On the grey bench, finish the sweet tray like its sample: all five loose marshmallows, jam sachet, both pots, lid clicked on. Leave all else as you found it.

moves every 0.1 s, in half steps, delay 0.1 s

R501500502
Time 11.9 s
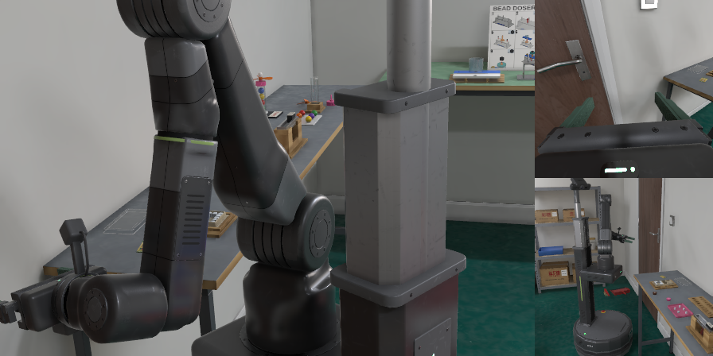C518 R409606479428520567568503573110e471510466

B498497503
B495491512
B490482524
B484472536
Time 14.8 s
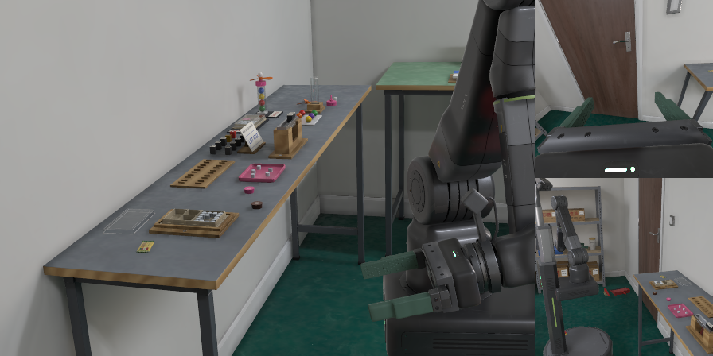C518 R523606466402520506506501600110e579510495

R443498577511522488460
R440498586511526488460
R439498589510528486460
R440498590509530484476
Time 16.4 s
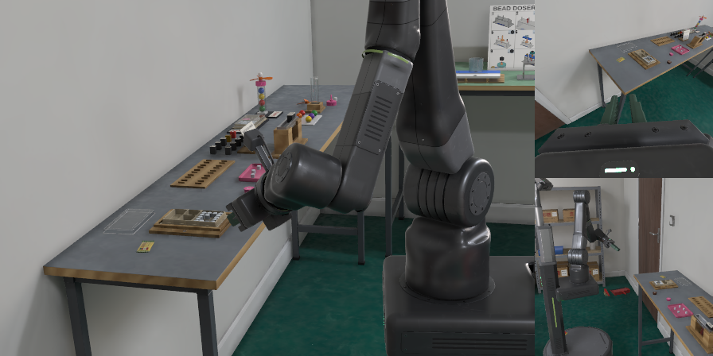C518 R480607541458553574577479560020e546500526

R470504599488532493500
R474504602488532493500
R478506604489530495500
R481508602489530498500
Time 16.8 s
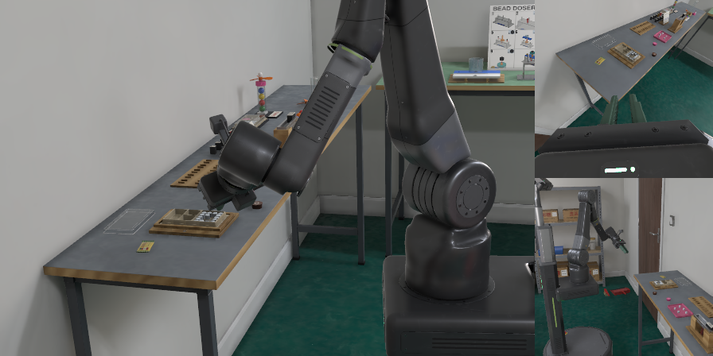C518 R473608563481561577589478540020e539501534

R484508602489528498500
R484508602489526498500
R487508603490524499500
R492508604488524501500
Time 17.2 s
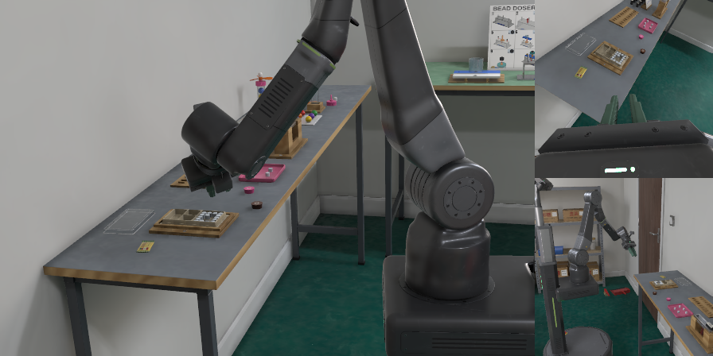C518 R469610585498568573595478523020e531502543

R495508604489522502500
R497510603489520502500
R500510601489520502500
R504510603492518503500
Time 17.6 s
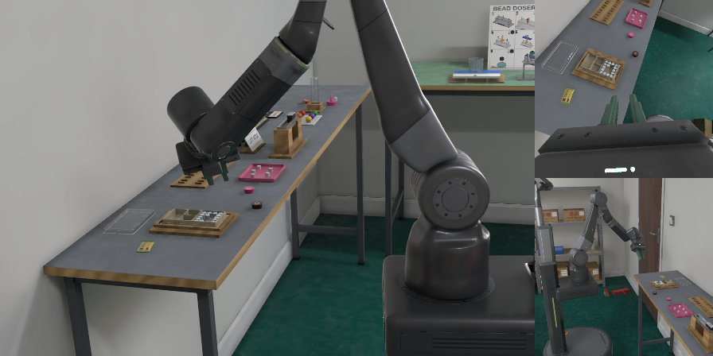C518 R468612611511575565598480506020e524506557

R504512603493516504500
R508512603492514506500
R510512602492514506500
R514512601493514504500
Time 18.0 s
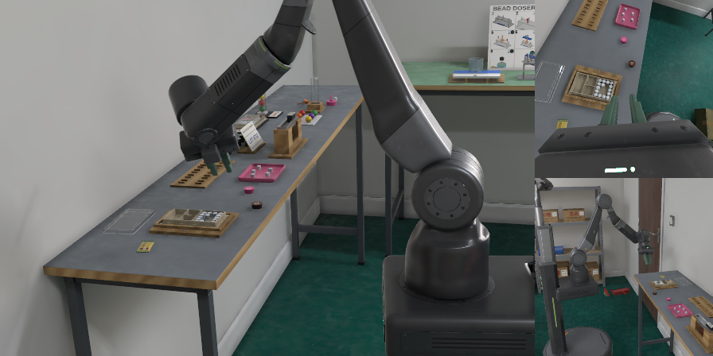C518 R469615631516579559598483497020e521508566

R517514602494512506500
R519514600496510508500
R522514598496510508500
R525512599497508507500
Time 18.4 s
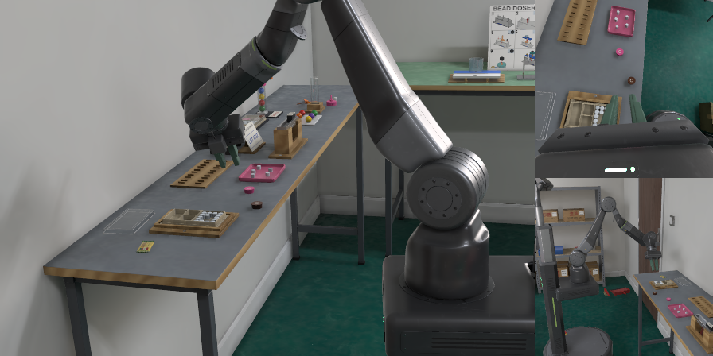C518 R473618654518583552598486488020e518513579

R528514599497506507500
R529514598497506507500
R531514597498506508500
R533514596500506507500
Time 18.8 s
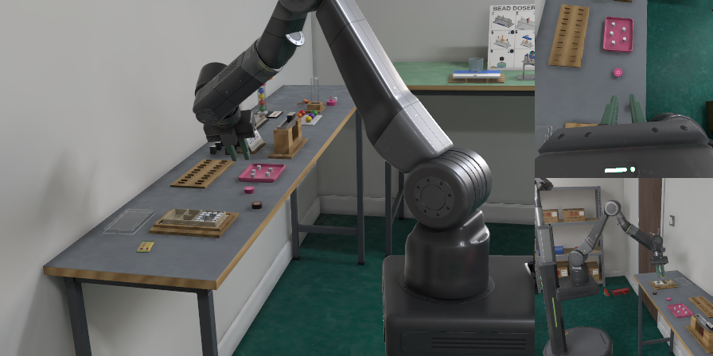C518 R478622676517586549598491483020e518518592

R534514595502506506500
R536514594503504508500
R537514591503502508500
R534518576502502506500
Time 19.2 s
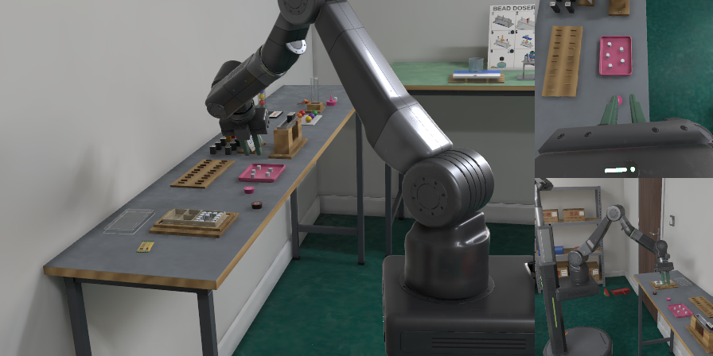C518 R485626697514587548598496479020e519525605

R524522558501500504500
R514520536
R508518519
R503512505
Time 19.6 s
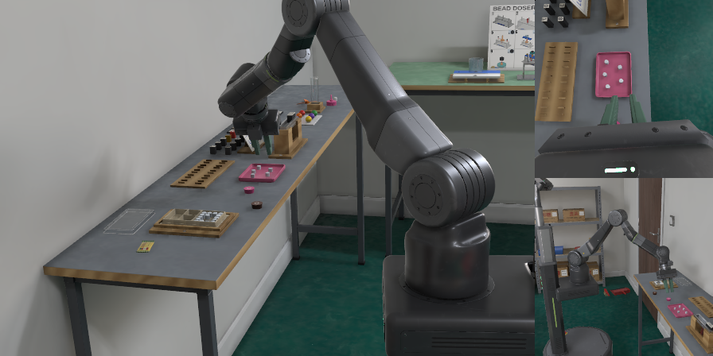C518 R491630711511587548598499479020e521531614

hold
hold
hold
hold
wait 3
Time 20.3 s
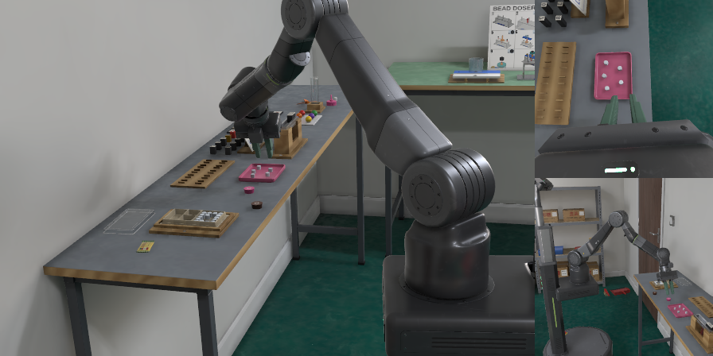C518 R491632712511587548598499479020e520532615

hold
R502494496
hold
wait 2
R491508508501502502500
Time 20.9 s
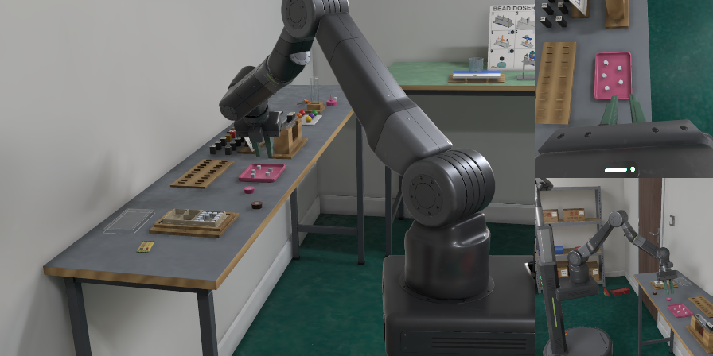C518 R491632712511587548598499479020e521532615

R482518519501504502500
R471532529500506500500
R466540535502508499500
R469542533503506501500
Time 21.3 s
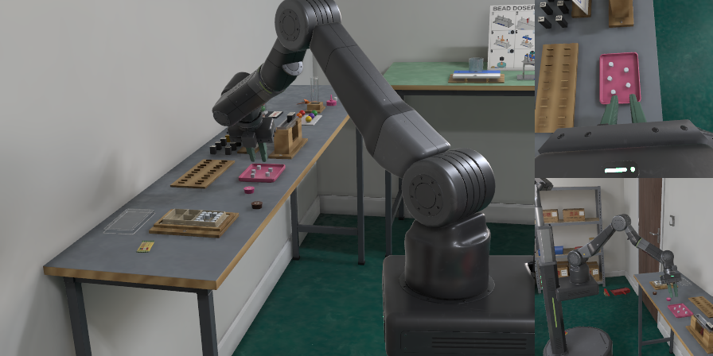C518 R486637717513587548597500475020e517538618

R477536527501506502500
R491528518
R501522512500502500500
R506516508
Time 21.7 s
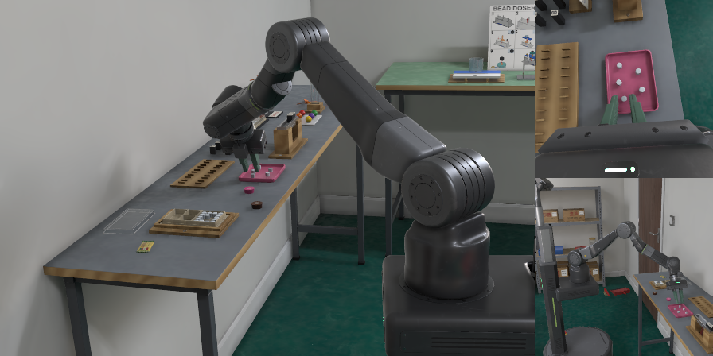C518 R482645723514587548596500471020e512549624

R504514507
R503508505
hold
hold
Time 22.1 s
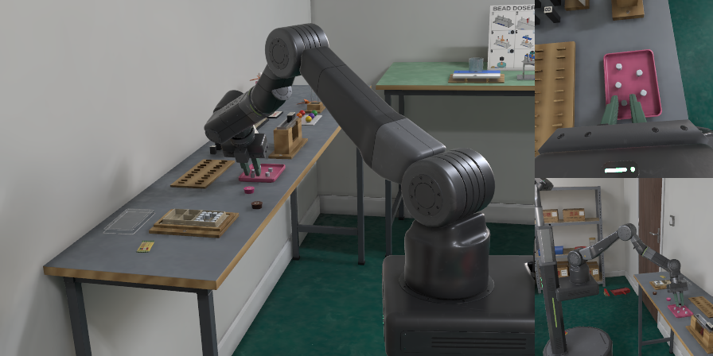C518 R482648725515587548596500471020e512552626

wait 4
R501496497500498500490
R501496497500496500500
hold
hold
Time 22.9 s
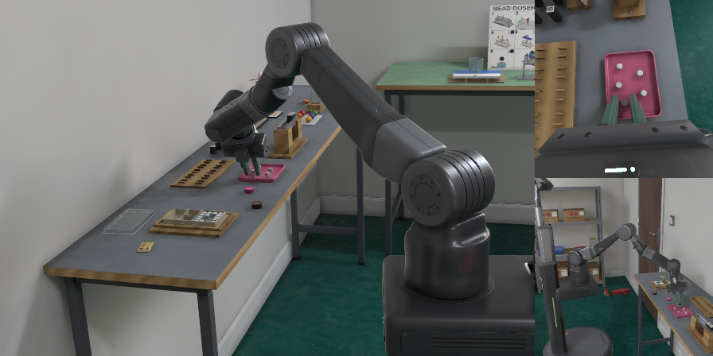C518 R482648724514587548596500473020e512552625

hold
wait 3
R502486499
R502472496
R499462484502496499500
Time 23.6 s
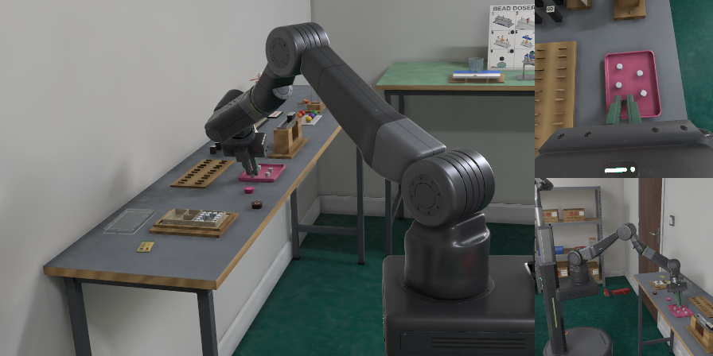C518 R482647724514587548596500473010e512552625

R496460464503492498500
R491462439502488496500
R487468415501484494500
R485472402501480494500
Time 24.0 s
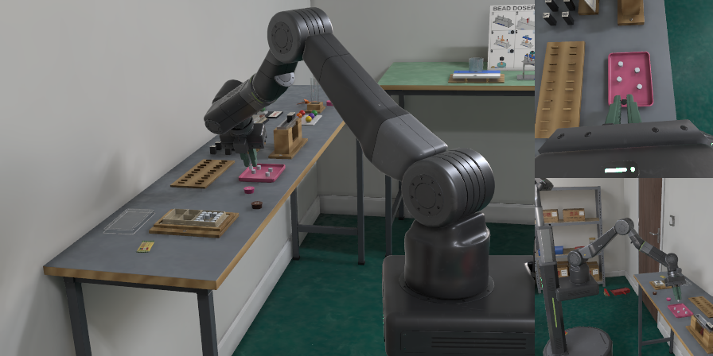C518 R481639717513586550598498478010e513542619

R486474399502480496500
R485476402501478497500
R485478402501478497500
R484480400500478500500
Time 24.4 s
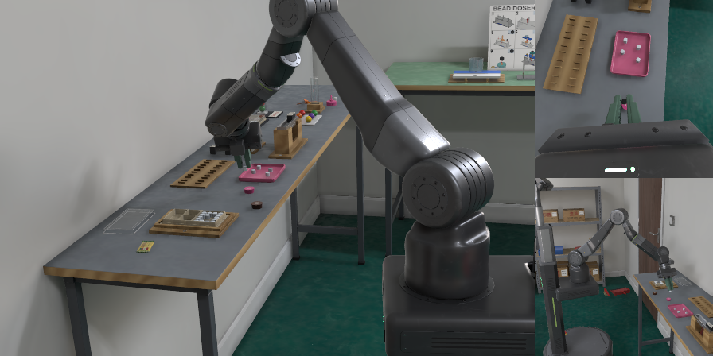C518 R478634696507585553600495494010e515528606

R486484399500476500500
R486486399500476500500
R486488399498474501500
R484490397498474501500
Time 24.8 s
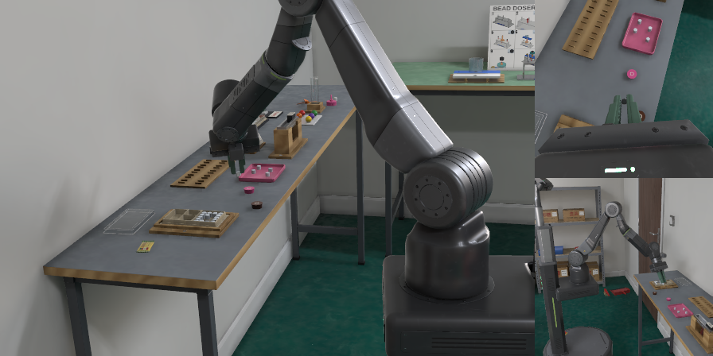C518 R474630674498584554599495512010e519518593

R484492397498474501500
R484496397497474502500
R486498399495474503500
R484500400495474503500
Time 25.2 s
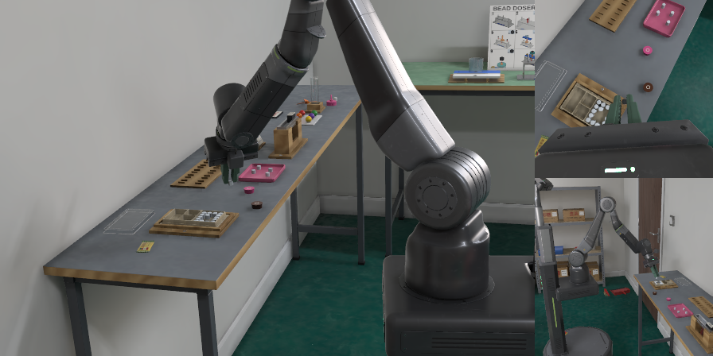C518 R470629652487585551595496531010e523511581

R484502405495474503500
R486508425495478503500
R487514448496484501500
R489518476497492499500
